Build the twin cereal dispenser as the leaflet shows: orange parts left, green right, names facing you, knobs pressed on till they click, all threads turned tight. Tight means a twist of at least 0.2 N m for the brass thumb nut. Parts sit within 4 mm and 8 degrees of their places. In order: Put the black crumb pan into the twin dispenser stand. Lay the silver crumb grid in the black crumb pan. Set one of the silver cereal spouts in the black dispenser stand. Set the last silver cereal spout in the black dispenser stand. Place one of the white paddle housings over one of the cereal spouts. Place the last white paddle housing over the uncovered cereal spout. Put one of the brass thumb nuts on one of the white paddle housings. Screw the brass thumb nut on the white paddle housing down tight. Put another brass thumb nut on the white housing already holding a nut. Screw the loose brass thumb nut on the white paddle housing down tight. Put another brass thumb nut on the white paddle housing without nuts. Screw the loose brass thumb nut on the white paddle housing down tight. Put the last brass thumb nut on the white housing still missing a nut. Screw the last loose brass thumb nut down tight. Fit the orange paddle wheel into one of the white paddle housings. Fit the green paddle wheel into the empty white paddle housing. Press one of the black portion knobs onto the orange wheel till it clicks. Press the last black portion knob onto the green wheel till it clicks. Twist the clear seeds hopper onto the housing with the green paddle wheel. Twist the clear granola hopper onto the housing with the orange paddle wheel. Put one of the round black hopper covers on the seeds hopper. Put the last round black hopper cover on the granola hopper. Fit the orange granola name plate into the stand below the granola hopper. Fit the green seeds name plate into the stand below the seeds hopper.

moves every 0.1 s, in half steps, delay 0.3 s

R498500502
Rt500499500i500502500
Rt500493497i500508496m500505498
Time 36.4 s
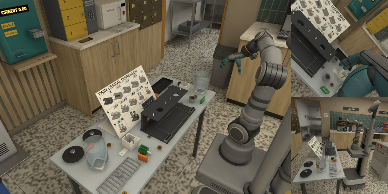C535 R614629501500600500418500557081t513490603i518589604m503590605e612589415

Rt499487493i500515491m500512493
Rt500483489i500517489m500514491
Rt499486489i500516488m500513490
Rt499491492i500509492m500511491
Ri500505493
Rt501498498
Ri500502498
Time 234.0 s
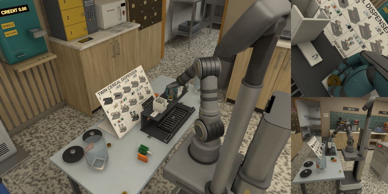C535 R537680513500600500416500555015t511525604i520553605m506553604e563591433

R498498502500500500500t506527488i499486495m499489495
Rt506526489
Rt505525489i498487495m500490496
Rt503519493i498490497m500493497
Rt501507498i499497499m500498499
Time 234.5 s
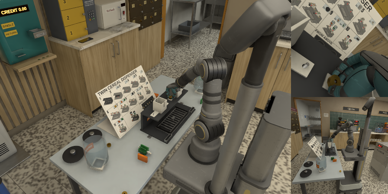C535 R537680513500600500433500575016t512525604i520553605m505552604e564590430

Rt500499500i500501500m500501500
Ri500501500m500501500
R498500500t500499500i500502500m500502500
Rt500499500i500502500m500502500
Rt500495500i500506500m500506500
Rt501493500i500506500m500507500
Ri500505500
Rt501498500m500503501
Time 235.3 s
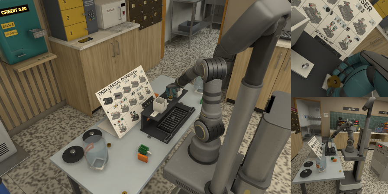C535 R537680513500600500433500574024t512520604i520557605m505556605e564590430

R500500502500494500500
R500500500500458500500
R500500502500418500500
R500500502500388500500
R498500502500378500500
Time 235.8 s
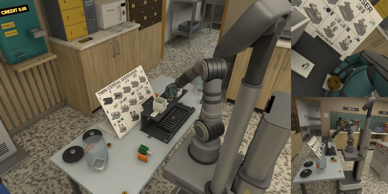C535 R537680512500600500428500569034t513516604i520562605m505562605e563591431

R498500500498378500500m500501500
R500500500498386500500e477548584
R502500500498422500500
R500500500500462500500
R500500500500490500500
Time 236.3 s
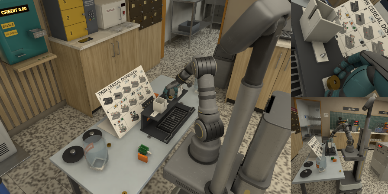C535 R537680513500600500401500486034t513516604i520562605m505563606e559598449

Rt500503500i500497500m500497500
Rt500508500i500492500m500491500
Rt500504500i500497500m500497499
Rt501516496i499493498m500492497
Rt500501500i500498500m500497500
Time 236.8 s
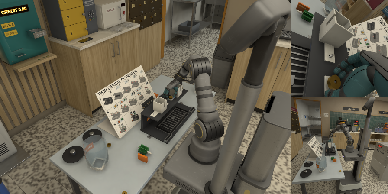C535 R537680513500600500405500469028t513519604i520559605m505560606e558601453

Rt499497501m500497501
Rt500509498i500496499m500497499
Rt502526490i498489496m500490495
R500500500500506500500t503529488i498487495m499488494
R498500500500542500500t503525489i498489496m499489495
R498498500500584500500t503526489i498486496m499487495
R498498500500612500500t503528487i498485495m500487495
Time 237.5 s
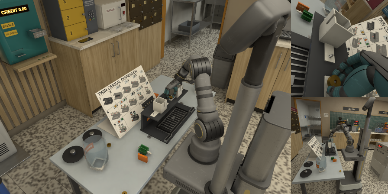C535 R537680513500600500405500470017t513525604i520554605m505554604e558601452

R496498500500622500500t503532485i498483494m500486494
R498500500500622500500t504535481i497482492m500485492
R498498502500616500500i497482493
R498498502502580500500t507534483i497484494m501487494
R498498504502540500500t508532484
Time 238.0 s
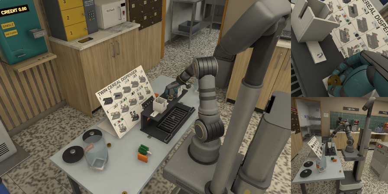C535 R537680512500600500407500538015t512525604i521553605m504552604e561592436

Rt509530485i496486494m502488494
Rt509527488i496488496m501489495
R498498504500500500500t509525490i496490496m500491496
Rt507518494i497492497m500493497
Rt502507498i500497499m500498499
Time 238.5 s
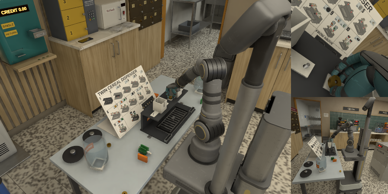C535 R537680512500600500433500575014t508526603i522552605m505553604e563590430

Rt499500500i501500500m500501500
Rt499500500
R498500500t500499500i501501500m500502500
Rt500499499i501502500m500503500
Rt501495499i501506500m500506500
Rt503492500i499508500m500507501
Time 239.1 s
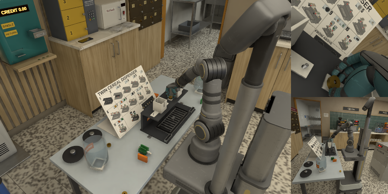C535 R537680513500600500433500575019t508522604i521554605m505554604e563590430

Rt503494501
Rt503497501
R500500500500492500500i499501500m500502500
R500500500500458500500t501501500
R500500502500418500500
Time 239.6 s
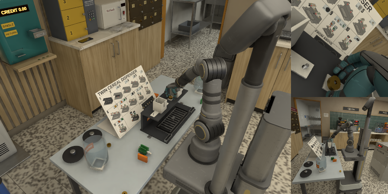C535 R537680513500600500433500575034t511515604i521562605m505561605e563590430

R500500504500388500500
R500500502500380500500
R500500500498378500500
R500500500498384500500
R500500502498420500500
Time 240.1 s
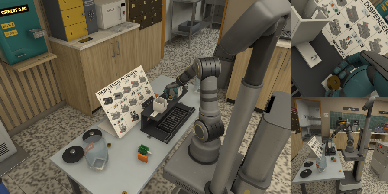C535 R537680513501600501403500523034t512516604i520562605m505563605e560594441

hold
R500500500
Rt500503500i500498500m500497500
Rt500508500i500493500m500492500
R500500500t500504500i500496500m500496500
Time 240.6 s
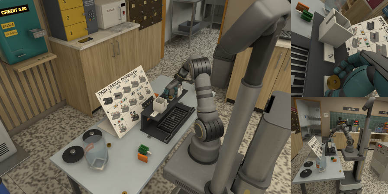C535 R537680513500600500405500469034t513516604i520562605m505563605e558601453

Rt501511498i499496500m500496499
Rt502524492i498489497m500489496
Rt500498500i500496500m500496500
Rt500502500i500499500m500499500
Rt502518494i499492498m500493497
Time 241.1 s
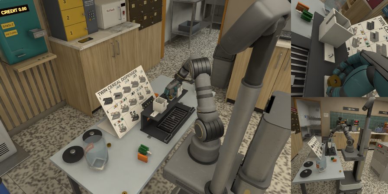C535 R537680513500600500405500470018t513525604i520556605m505556604e558601453

Rt504534484i498486494m500486493
Rt505537480i498483493m499484492
R498500500500506500500i497482493m499483492
R496498500500542500500
R496498500500582500500
R496498500500612500500
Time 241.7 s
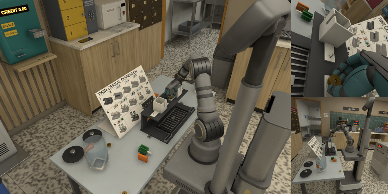C535 R538680513500600500405500470015t514526603i521554604m504554604e558601453

R496498500500622500500
R496498502500624500500t507533482i497483494m500485493
R496500500500616500500t509532484i498484494m500487494
R498498500502580500500t511530486i498485495
R498498502502540500500t514528487i498487495m500488494
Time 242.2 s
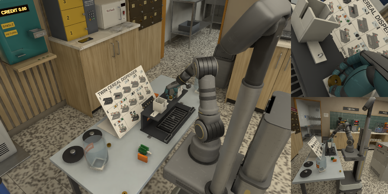C535 R537680513500600499407501538014t508527603i519554604m504553604e561593437

Rt516525489i497488496m500490496
Rt517522491i498489496m500492496
Rt517520492i498490496m500493497
R498498500500502500500t513515495i498493498m500495498
Rt504505499i499498499m500498499
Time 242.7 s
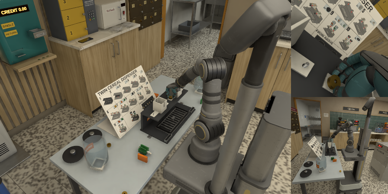C535 R537680513500600500433500574012t504528602i521553605m504552604e563591430

R496498500t499500500i499500500m500501500
Rt499499500i499501500m500501500
Rt500499500i499502500m500502500
Rt501499500i500502500m500503500
Rt503493500i500506500m500506500
Rt507489501i500507500m500509501
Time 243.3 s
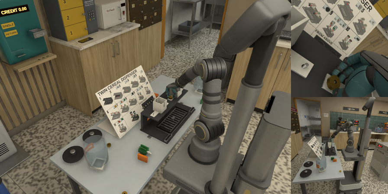C535 R537680513500600500433500574016t502526603i521555605m504553604e563591430

Rt510489501i500505500m501506501
Rt507495501
R500500500500494500500t503499501
R500500500500458500500m500501500
R500500500500416500500t501501500
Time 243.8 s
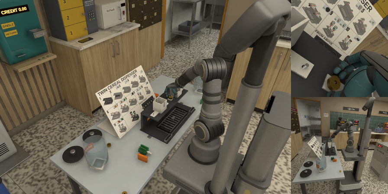C535 R537680513500600500433500574035t511515604i521562605m505562605e563591430

R500500504500388500500
R500500502500380500500
R500500502500378502500
R500500500498384502500
R500502500498420502500
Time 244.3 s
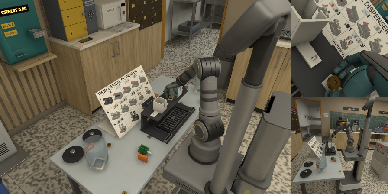C535 R537680513501600500403501523034t513516604i521562605m505563605e560594441

hold
R500500500
Rt500502500i499498500m500498500
Rt500508500i499493500m500492500
Rt500506501i500494501m500494501
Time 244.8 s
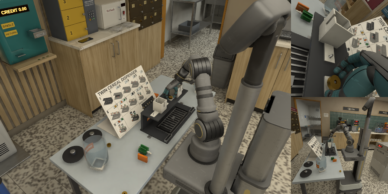C535 R537680512500600500405500469034t513516604i521562605m505563605e558601453

Rt500510499i500496500m500496499
Rt502523492i499489497m500489496
Rt504535483i498482493m499483492
R498500500500506500500t504536481i497482493m499484492
R496498500500544498500t504536481i497481493m500483492
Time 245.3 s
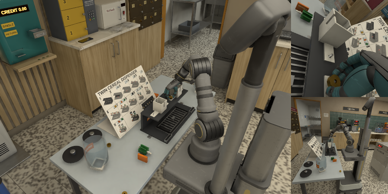C535 R537680513500600500405500470018t513524604i520555605m505555604e558601453

R496498500500588498500
R496498500500620500500
R498498500500624500500t505535481i496485494
R498498502500588500500t509531484i496489495m496485493
Rt513527488i497493497m495486494
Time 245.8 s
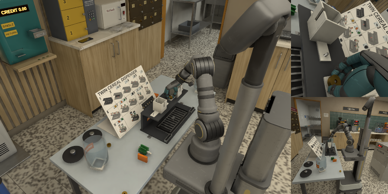C535 R537680512500600500401500512015t509525604i522551604m509555604e560596444

R501498508t516523491i498495498m496487495
R501498508502504500500t517521492m498486495
Rt517521492m499487495
hold
Rt510517494i498494498m499491496
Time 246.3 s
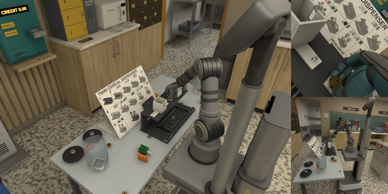C535 R537680512500600499412500548014t506527603i521551604m506555605e562592436

Rt502506498i499498499m500497499
Rt498500500i499500500m501501500
Rt498499500i500501500m501502500
Rt499499500i500501500m500502500
Rt499499499i500501499m500503500
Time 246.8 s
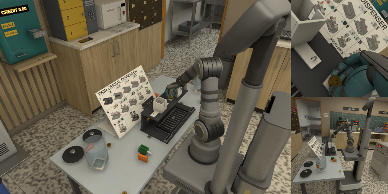C535 R537680512500600500412500548018t509524604i522553605m505555605e562592436

R498500500t500494499i500505500m500506500
Rt502490500i500510500m500508500
Rt503493501i499508501m500505500
Rt504496501
R500496500i498501501
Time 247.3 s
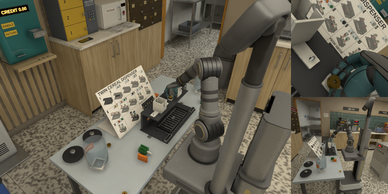C535 R537680513500600500413500549030t509518603i522559605m505562605e562592436

R500478500t502500500i499500500
R500456502
R500440502
R500436500
R500436500
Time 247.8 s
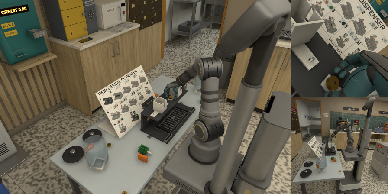C535 R537676513500600500413500549037t512514604i520563605m505564605e563592434

R500440500
R498458502
hold
hold
R500500500
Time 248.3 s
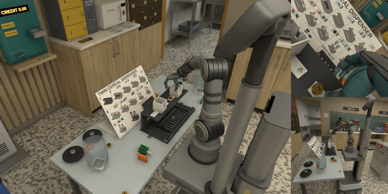C535 R537663512500600500413500549037t513515604i520564605m505564605e565590429

hold
R494498497500498500500t500498500i500502500m500502500
R462492475500490500500
R427484450500482500500
R402478432500476500500
R395474427500474500500
R395474427498474500500
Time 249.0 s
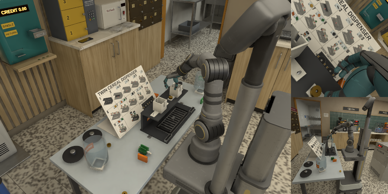C535 R534662510500600500411500546040t512513604i520565605m505565605e566590426

R395476427498474500500
R395480427498474500500
R393482427500472500500
R395496429500472500500
R397514429500472502500
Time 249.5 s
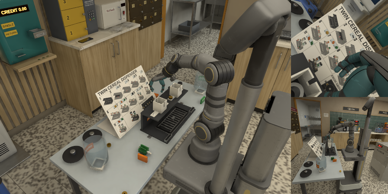C535 R510656494500600500404500527040t512513604i520565605m505566605e567589420

R404540432498472502500
R408560436498472502500
R415576443500472500500
R419582445500474500500
R423586446500474502500
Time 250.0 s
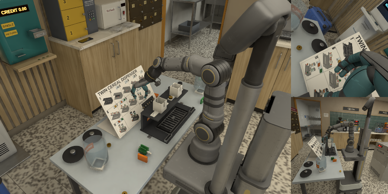C535 R487659477500600500400500506040t512513604i520565605m505566605e561590423

R423586446500474502500
R423588446500474502500
R421588447500474502500
R421588447500474502500
R421586447500474502500e420550529
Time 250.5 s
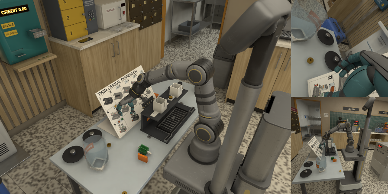C535 R468678464501600500401501484040t512513604i520565605m505566605e547594432

R423586446500474502500
R427582450500476502500
R451556466500484502500
R477526486
hold
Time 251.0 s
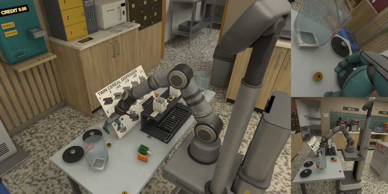C535 R451698452501600500407501464040t512513604i520565605m505566605e529606439

R500498502500500500500
hold
hold
R502520502
R504540504
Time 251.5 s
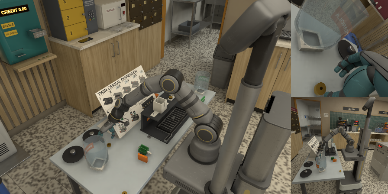C535 R446703449500600500408500460040t512513604i520565605m505566605e526609439

R504550504
R502544504
R500538502
R500536500
R500524500
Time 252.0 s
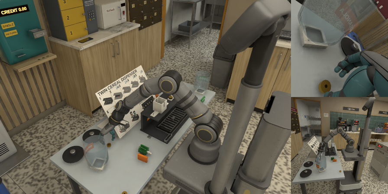C535 R446710449500600500408501460040t512513604i520565605m505566605e524612442

hold
hold
Rt500503500i500497500m500498500
Rt500509500i500492500m500492500
Rt500512500i500488500m500489500
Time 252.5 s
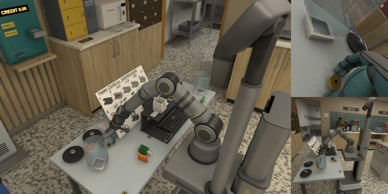C535 R446716449500600500408500460040t512513604i520565605m505566605e523615444

Rt500511500i500488500m500488500
Rt500510500i500495500m500490500
Rt500497500i499500500m500495500
Rt501502499i499497499m500500499
Rt501508497i499494498m500498498
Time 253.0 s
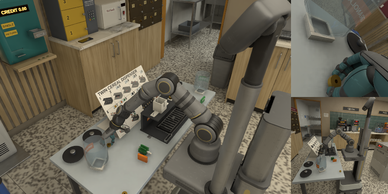C535 R446716449500600500408500460019t512523605i521554606m505554606e523615444

R500498502t501511497
R500486502
R500472502i499494499m500497499
R502452500m500496499
R502440500
R502452500t501510498i499493498
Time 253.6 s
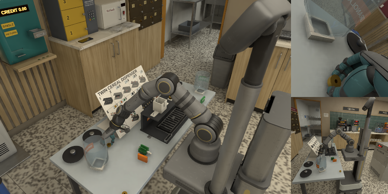C535 R446715449500600500408500460018t512523604i520554605m506554605e524614444

hold
Rt502510498
Rt502511497m499496498
hold
R504494506
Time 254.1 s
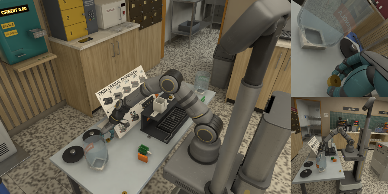C535 R446706449500600500408500460017t512523604i520553606m506553605e526610441

R526466520500504500500t502512497i499493498
R553432536498508500500
R572410546498510500500i498492498
R579404549498510500500t502513496
R577404550500510500500i498492497
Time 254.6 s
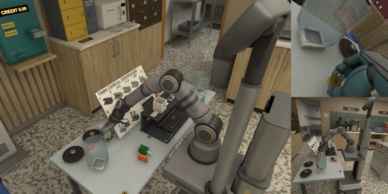C535 R449702451500600500408500461017t512524604i521554606m505553605e530606440

R577404550500510500500
R579404549500512498500
R579404551498512498500
R579404551498512498500
R579408553498510500500
